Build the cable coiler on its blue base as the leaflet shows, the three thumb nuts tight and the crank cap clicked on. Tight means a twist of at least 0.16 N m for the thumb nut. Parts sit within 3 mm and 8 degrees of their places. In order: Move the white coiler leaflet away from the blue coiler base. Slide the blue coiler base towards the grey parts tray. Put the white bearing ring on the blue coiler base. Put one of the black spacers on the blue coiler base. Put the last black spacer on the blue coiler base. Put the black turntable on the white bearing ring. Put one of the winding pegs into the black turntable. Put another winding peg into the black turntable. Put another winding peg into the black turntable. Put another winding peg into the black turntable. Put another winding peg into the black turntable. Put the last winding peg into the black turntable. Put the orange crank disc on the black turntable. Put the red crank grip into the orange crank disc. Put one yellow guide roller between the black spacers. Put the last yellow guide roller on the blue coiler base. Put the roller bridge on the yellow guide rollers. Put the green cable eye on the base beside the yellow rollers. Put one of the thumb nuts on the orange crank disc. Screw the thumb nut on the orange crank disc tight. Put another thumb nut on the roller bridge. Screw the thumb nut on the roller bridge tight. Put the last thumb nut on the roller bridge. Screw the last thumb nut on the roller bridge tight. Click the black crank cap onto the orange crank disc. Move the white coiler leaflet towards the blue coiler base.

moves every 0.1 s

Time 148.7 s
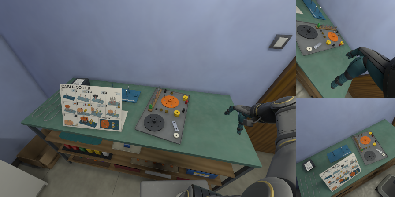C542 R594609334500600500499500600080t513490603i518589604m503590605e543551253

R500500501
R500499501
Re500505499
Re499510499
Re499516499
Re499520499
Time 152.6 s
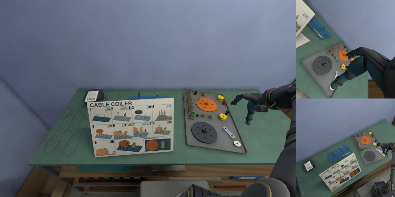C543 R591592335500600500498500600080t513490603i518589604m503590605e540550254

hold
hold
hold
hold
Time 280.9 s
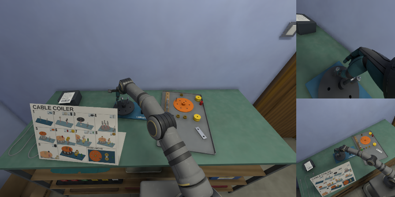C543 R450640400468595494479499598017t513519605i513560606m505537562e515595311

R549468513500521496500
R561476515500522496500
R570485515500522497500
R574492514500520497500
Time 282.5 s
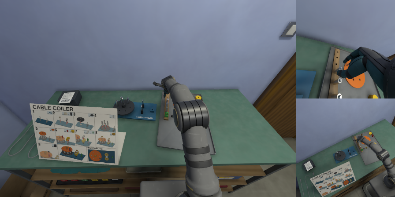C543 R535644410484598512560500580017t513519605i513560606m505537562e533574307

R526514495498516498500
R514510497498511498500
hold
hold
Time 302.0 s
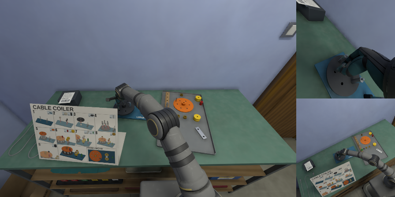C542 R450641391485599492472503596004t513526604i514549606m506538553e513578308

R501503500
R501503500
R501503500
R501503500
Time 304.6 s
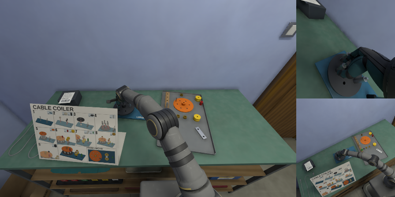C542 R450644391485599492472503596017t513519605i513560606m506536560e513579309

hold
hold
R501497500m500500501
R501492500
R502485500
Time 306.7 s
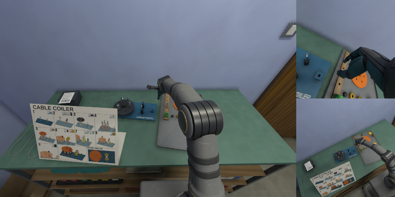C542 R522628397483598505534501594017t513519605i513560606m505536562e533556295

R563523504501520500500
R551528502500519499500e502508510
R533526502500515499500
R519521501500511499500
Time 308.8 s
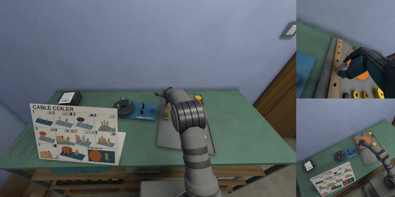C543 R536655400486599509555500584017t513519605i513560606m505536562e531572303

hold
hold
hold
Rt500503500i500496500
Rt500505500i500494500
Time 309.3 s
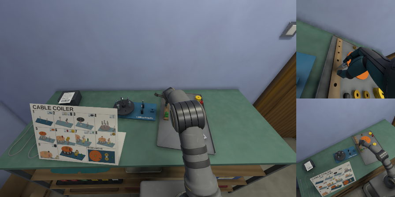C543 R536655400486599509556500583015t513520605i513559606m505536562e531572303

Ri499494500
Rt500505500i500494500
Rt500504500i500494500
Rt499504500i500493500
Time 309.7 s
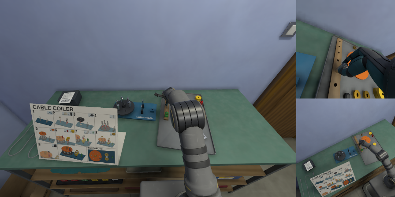C543 R536655400486599509556500583007t513525605i513552606m505536562e531572303

Rt499504500i500493500
Rt500501500i501496499
Rt501506498i501493497m500500499
Rt502510497i502490496m500500497
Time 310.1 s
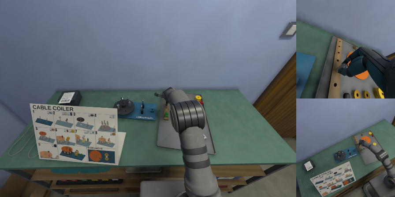C543 R536655400486599509556500583005t513525605i513549606m505537562e531572303

R501499500t502513496i502490496
R501494500t501513496i502489496m500500497
R501487500m500500497
R500475500500498501500
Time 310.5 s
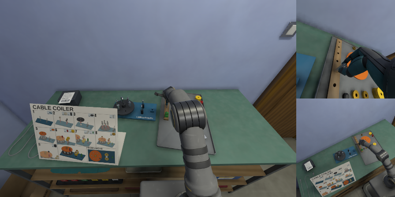C543 R536653400486599509555500583003t513526604i514549606m505537558e531572303

R497463499500496501500t501511497m500500497
R487453497500491500500
R472449495500486500500t501510497i501490497m500500498
R457454493500484500500t501507498i500494498m500500498
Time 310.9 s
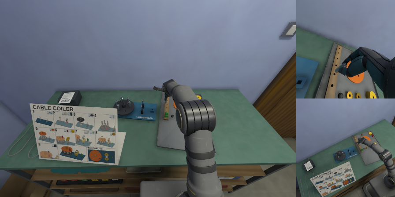C542 R531637411485599508546500589004t513526604i513549606m505537555e535564310

R446462491500483500500t501506499i500495499
R438471490500484500500m500501500
R434478489500485500500i501494498m500500501
R432484489500486500500
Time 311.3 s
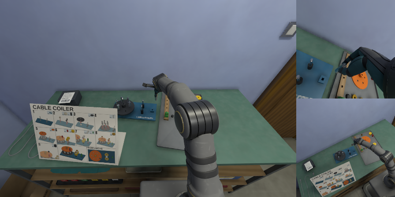C543 R515631396484599506533500594004t513526605i513550606m505537555e532564294

R430488488500486500500
R429493488500487501500i501493498
R429497488500487501500t501507498
R430501488500486501500
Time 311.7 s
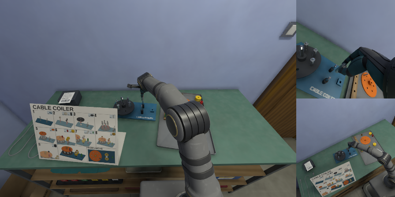C543 R490628392483598503518500598004t513526605i513549606m505537555e527564294

R431507489500485500500t501508498i501492498
R434517489500484500500i501491497m500500499
R439527490500483500500t502509498
R453536492500484501500t502510497i502490496m500501498
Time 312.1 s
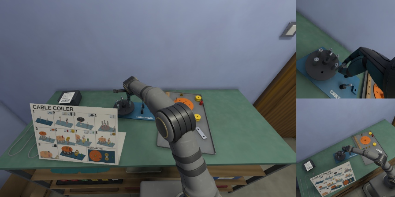C543 R470634389483599500501500600004t513526605i513549606m505537555e520569296

R467540494500486501500
R481536497500490501500t501512496i502490496
R491527498500493501500t500510497i501490497m500500499
R497516499t500506498i500493498
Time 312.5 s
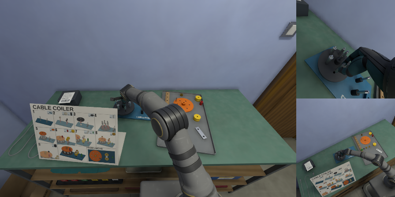C543 R463644387483598498490500600004t514527604i513549606m505538553e518574300

Rt500505499i500494499m500500501
Ri501494498m500499502
hold
Rm500500502
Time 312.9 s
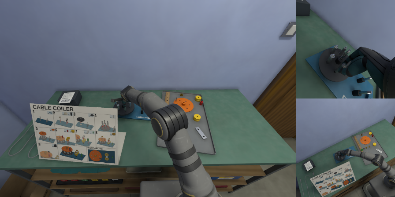C543 R463646387482598498488500599004t513526605i513549606m505537555e518574300

hold
R501500501501500500500
R501500502501500499500
R500502503
R500502502
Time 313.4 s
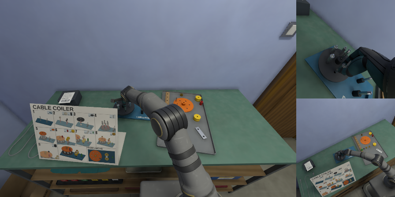C543 R463646388483599499489499599005t513526605i513549606m505537556e517575300

R500503501500500499500
R501503501
R501503500
R501503500
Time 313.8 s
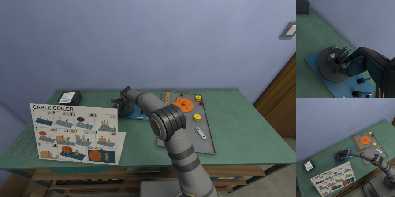C543 R463647388484599499489500599005t513526605i513549606m505537556e517576301

R501502500
R501502500
R501502500
R501503500
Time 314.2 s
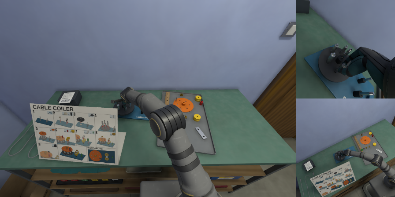C543 R463649388484599499489500599005t513526605i513549606m505537556e516576301

R500503500
R501503500
R501503500
R501503500
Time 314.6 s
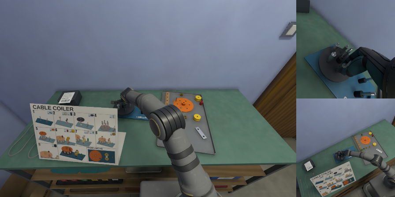C543 R463650388484599499488499599005t513526605i513549606m505537556e516576301

R501504500
hold
hold
hold
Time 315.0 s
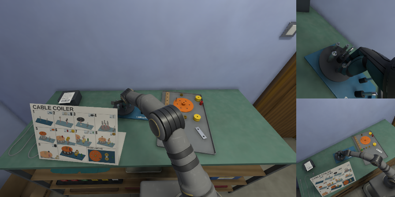C543 R463651388484599499488499599005t513526605i513549606m505537556e516577301

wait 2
Rt500503499i500497499
Rt499500500i500500501
Rt500499500i500501500
Rt500498500i500501500
Rt500497500i500502499
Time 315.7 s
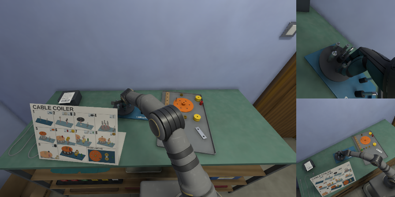C543 R463651388484599499489500599007t513524605i513550606m505538556e516577301

Rt500497500i499503500
Rt500493500i499510500m500500502
Rt500488500i500514500
Rt500491500
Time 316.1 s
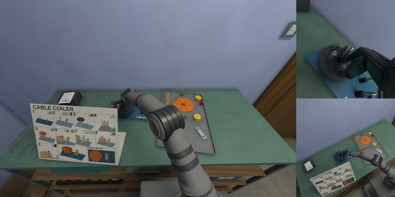C543 R463651388484599499489500599021t513516605i513561606m505538557e516577301

Rm500500502
Rm500499504
hold
Rm500499503
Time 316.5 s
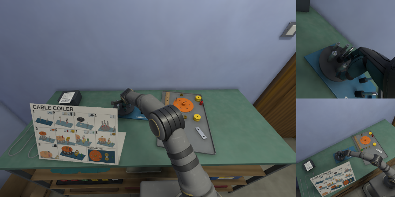C543 R463651388484599499489500599026t513512605i513566606m505536562e516577301

hold
Rm500500501
R501499500
R501496500
R501491500
R501483500500501500500
R502475501500504501500
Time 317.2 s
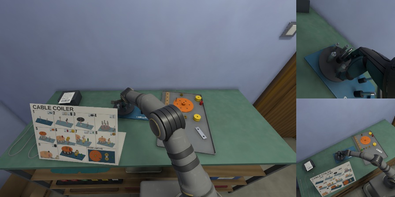C543 R463650388484599499489500599026t513512605i513566606m505536562e516576301

R508472503500508501500
R518476507500515502500
R533482512500519503500
R547488517500522504500
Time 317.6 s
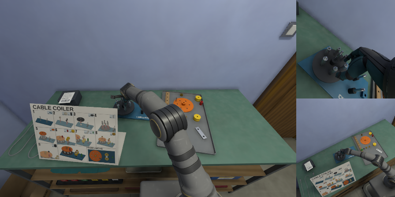C543 R467641390482598501501499600026t513512605i513566606m505536562e517573299

R559493519501522504500
R567496520501522503500
R571499520501520503500
R572501519500519502500
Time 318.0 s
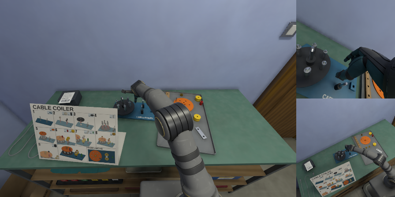C543 R486640396479598506524499597026t513512605i513566606m505536562e520571298

R572503517500518502500e521497505
R572505515501517502500e521498506
R573506514501516502500e520498506
R573507512501516502500e518500506
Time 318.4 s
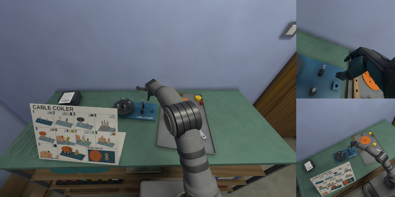C543 R508641402478597511542499591026t513512605i513566606m505536562e527570300

R573507511501516502500
R573508509501516502500
R573509508502516502500
R573511506502517502500
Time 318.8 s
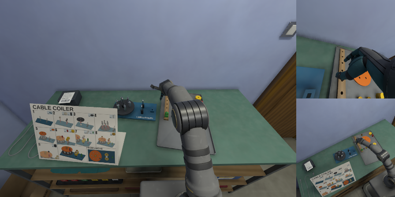C543 R530643405478596515557500582026t513512605i513566606m505536562e532570302

R573512504502518502500
R573513502502519502500
R570513500502521502500
R566515498502522502500
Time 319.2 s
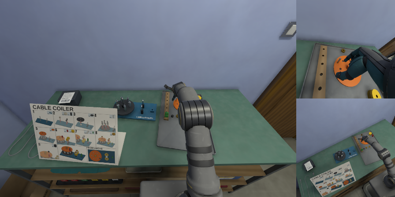C543 R550649409479596521571500571026t513512605i513566606m505536562e536575308

R555516497503522502500
R542516497503521502500
R527513497503518501500
R514509498502513501500
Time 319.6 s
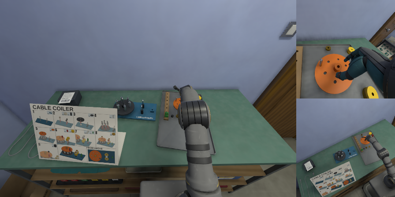C543 R568655409483594529586500551026t513512605i513566606m505536562e537579311

R506506499501508500500
hold
R501502500500502500500
hold
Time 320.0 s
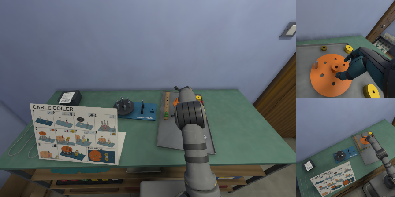C543 R569656409485594531590500544026t513512605i513566606m505536562e535580312

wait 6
R500500500
hold
hold
R500502501
R500505503
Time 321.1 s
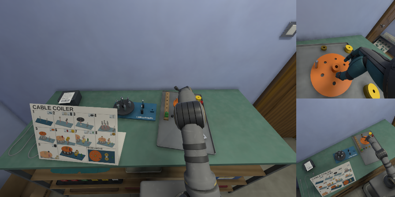C543 R569657409485594531590500544026t513512605i513566606m505536562e535581312

R500510507
R500515511
R500520511
R500522510
